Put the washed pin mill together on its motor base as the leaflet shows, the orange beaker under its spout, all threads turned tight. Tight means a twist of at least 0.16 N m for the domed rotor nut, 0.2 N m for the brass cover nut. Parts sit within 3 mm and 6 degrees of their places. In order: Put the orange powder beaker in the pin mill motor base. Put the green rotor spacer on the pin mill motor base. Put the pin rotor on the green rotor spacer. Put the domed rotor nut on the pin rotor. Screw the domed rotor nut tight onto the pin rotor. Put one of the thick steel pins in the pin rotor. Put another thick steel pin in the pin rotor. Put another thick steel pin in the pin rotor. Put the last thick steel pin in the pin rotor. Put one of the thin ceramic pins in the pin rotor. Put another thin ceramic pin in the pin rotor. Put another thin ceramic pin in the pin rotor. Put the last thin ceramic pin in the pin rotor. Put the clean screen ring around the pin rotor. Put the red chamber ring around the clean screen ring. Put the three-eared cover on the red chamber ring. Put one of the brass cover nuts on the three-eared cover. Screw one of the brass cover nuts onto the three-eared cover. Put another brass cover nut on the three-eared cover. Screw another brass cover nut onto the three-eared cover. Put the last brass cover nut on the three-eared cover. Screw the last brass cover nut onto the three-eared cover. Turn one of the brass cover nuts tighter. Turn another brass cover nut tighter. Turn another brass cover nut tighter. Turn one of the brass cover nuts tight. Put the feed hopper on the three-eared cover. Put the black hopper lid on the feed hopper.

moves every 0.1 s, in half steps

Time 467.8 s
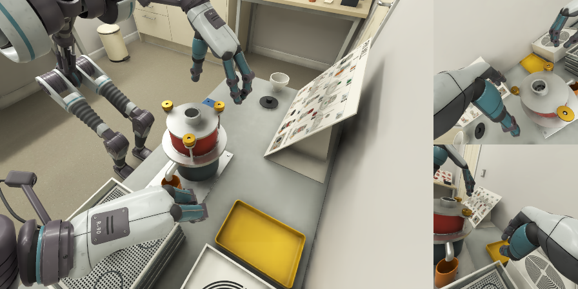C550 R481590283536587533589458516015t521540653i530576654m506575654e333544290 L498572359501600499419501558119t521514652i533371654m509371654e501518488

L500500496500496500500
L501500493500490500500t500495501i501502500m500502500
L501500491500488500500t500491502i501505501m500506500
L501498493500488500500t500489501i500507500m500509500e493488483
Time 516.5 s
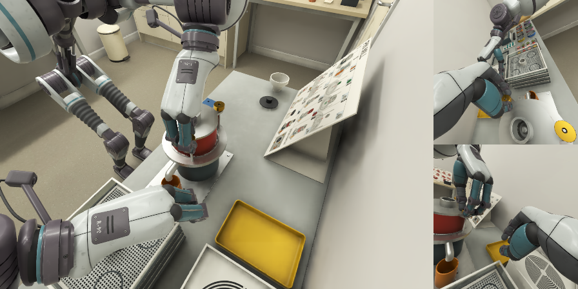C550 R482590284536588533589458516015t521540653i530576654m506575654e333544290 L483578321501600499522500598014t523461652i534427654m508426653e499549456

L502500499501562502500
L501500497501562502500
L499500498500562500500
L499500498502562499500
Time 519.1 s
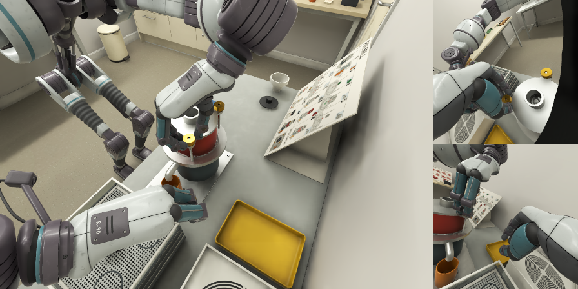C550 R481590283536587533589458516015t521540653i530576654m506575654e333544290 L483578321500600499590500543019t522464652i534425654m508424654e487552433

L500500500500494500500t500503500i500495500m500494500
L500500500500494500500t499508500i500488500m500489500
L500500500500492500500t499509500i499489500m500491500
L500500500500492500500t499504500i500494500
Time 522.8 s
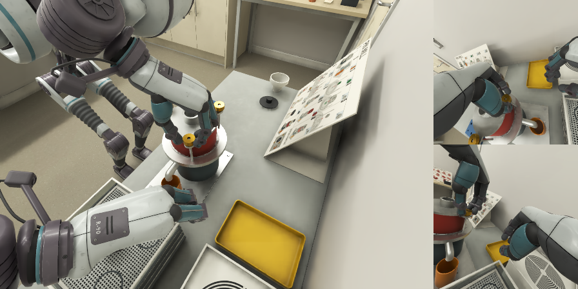C550 R481590283536587533589458516015t521540653i530576654m506575654e333544290 L483578321500600499400500492021t521463654i534423655m509421654e481528431

Li500502500m500499500
Lt501484496i499506498m499505498
Lt503469490i498512495m499512495
L500500500t503470490i498512495m499512495
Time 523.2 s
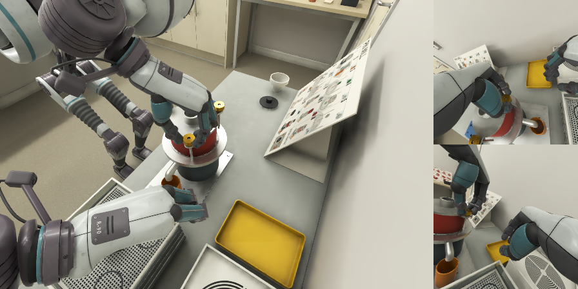C550 R481590283536587533589458516015t521540653i530576654m506575654e333544290 L483578321500600499400500494017t522461653i534425654m509423654e481528431

L503500501500506500500t502474492m499511496
L503500501500518500500t502475492
L501500502500534500500t502473491i498512496m500512495
L501500502500550500500t502470488i498514495m500513494
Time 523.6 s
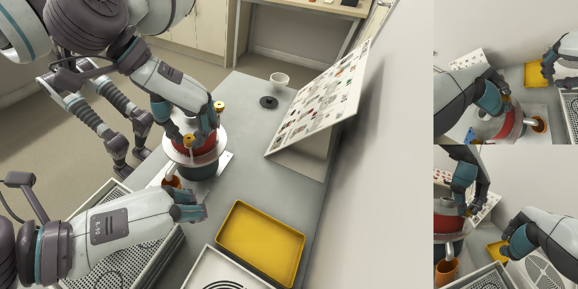C550 R481590283536587533589458516015t521540653i530576654m506575654e333544290 L483578320500600500400500502016t522460653i534425654m508423654e484528434

L503500501498560501500t502467486i497515494m499515493
L503500501498564501500t503465485i497516494m499516493
L503500503498564501500
L503498503500564500500t502466486
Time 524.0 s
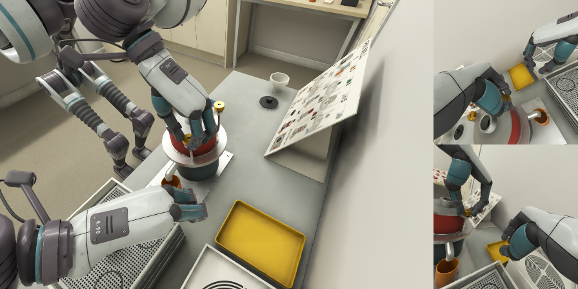C550 R481590283536587533589458516015t521540653i530576654m506575654e333544290 L482578321500600500413501549015t523459653i534425654m509423654e491532445

L503500501500562500500
L504500500498562501500
L504498500498564501500
L503500501498564501500
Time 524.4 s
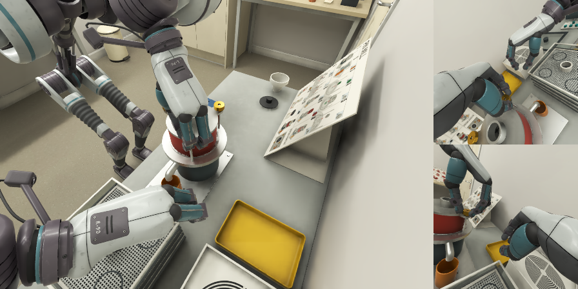C550 R481590283536587533589458516015t521540653i530576654m506575654e333544290 L482578321501600500443501582015t524460653i534426654m509423654e497538454

L504500498498562501500
L504500498500562500500
L504500498500564500500t500466485
L502500499499564503500
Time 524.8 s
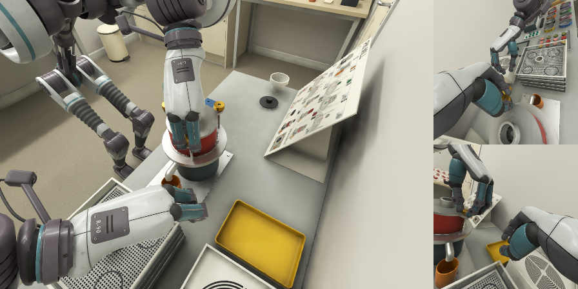C550 R481590284536587533589458516015t521540653i530576654m506575654e333544290 L482578321501600500479500598015t524460653i534426654m509423654e499545457

L502500499499562503500
L503500497498562501500
L501500497500564500500
L501500497500564500500
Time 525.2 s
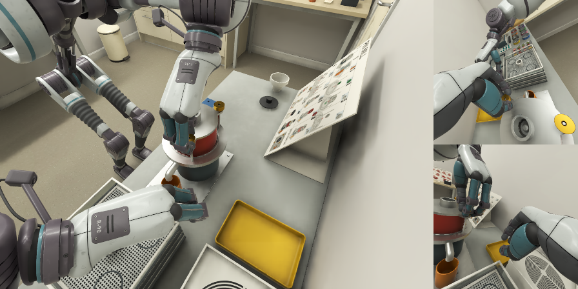C550 R482590284536588533589458516015t521540653i530576654m506575654e333544290 L482578321501600499524501597015t523460653i534426654m509423654e498553454

L501500497501562502500t499466486m499516492
L501500497501562502500
L500500496500564500500
L498500496500564500500
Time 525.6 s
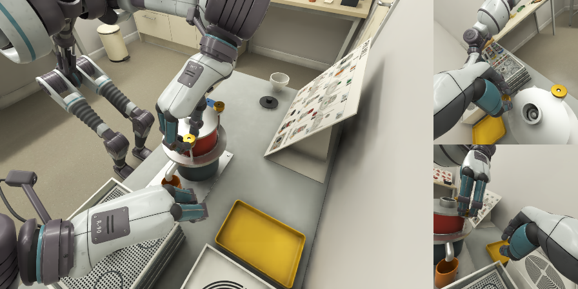C550 R482590284536588533589458516015t521540653i530576654m506575654e333544290 L483578321500600499568501573015t523460653i534426654m509423653e494557444

L498500496500562500500
L498500496500560500500
L496500495502544499500
L496500495502522499500
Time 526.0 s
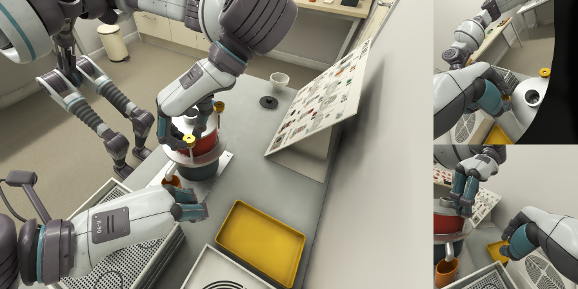C550 R482590284536588533589458516015t521540653i530576654m506575654e333544290 L483578322499600498590501544014t524460653i534426654m508423653e486556432

hold
Lt497466486i498513495
L499500498
hold
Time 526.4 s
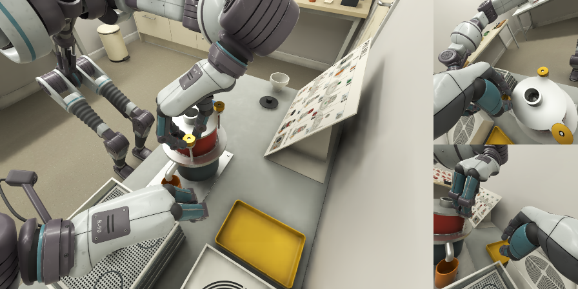C550 R482590284536588533589458516015t521540653i530576654m506575654e333544290 L483578322500600499592501539013t524459652i534428653m508423653e486555431

hold
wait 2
L500500500500500500500t496468486m500517492
hold
hold
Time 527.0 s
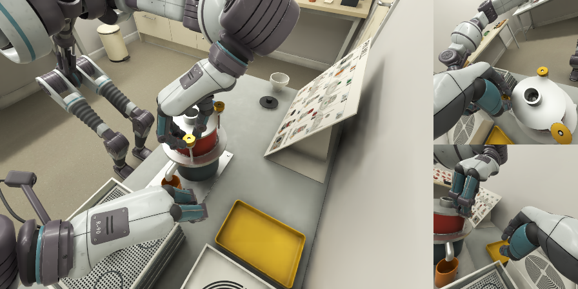C550 R481590283536587533589458516015t521540653i530576654m506575654e333544290 L483578322500600499592501539013t523458652i534428653m509422653e486556432

L499500498
L500500500500500500500
hold
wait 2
L498500494500500500500t497476491i498508497m499515494
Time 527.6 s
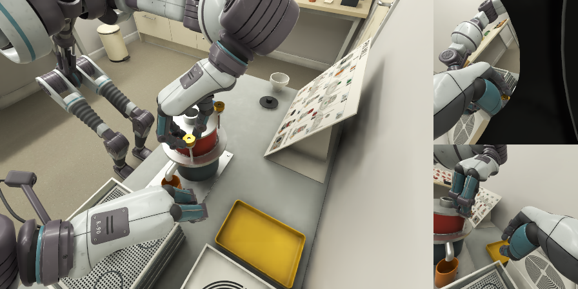C550 R481590283536587533589458516015t521540653i530576654m506575654e333544290 L483578322500600499592501540012t523458652i534429653m509421654e486556432

L494498492500498500500t499492497i499503499m500505498
L494498492500496500500t500500499i500499500m500499500
L495500493500494500500t500500499
L498500494500494500500t499499500i500499500m500499500
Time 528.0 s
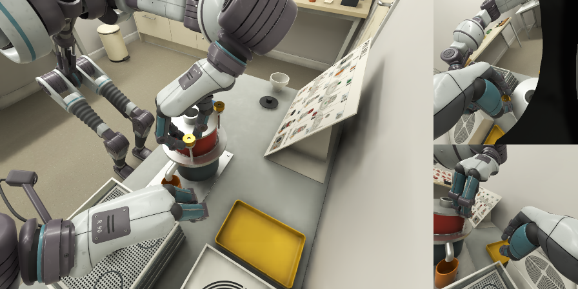C550 R482590284536587533589458516015t521540653i530576654m506575654e333544290 L483578322500600499590501543018t524463652i535427653m509420654e486556432

L498500496500494500500t499498500i500499500m500498500
L499500498500494500500t499499500i500497500m500496500
L499500498500492500500t498504499i500491500m500493500
L499500498500492500500t498507500i499488501m500493501
